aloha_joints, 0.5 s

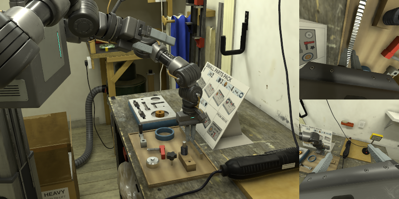R joints 114 60 -74 142 -71 -20 -52, 516 -238 533, 82 37 -43, 53 -78 34, 110. L joints 81 2 -119 48 -61 12 -111, 624 131 48, 0 0 -100, -96 -29 0, 12. Torso joints 926. Camera 549 -1079 722, -7 92 -38, 100 6 -4
[1.410, 0.035, -2.085, 0.838, -1.068, 0.208, -1.945, 0.11, 1.993, 1.042, -1.286, 2.471, -1.238, -0.342, -0.910, 1.00, 0.926]

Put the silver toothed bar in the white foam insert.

[1.520, 0.297, -1.989, 1.313, -1.132, 0.054, -1.805, 0.00, 1.993, 1.041, -1.287, 2.471, -1.239, -0.343, -0.909, 1.00, 0.927]
